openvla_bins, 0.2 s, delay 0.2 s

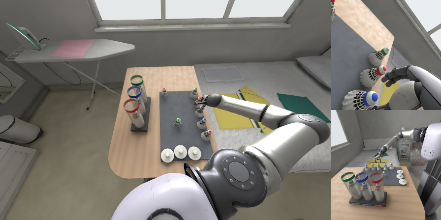R 253 -35 750, -1 54 84, 20 -82 53, 51, tips 12 7 105, 20 70 106, 5 71 105, -9 34 56. Base. Head -21 57. Camera 735, 0 -54 -84

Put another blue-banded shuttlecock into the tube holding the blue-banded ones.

127 127 129 128 128 128 160 128 128 128 128 128 128 128 128 128 128 128 128 128 128 128 128 128
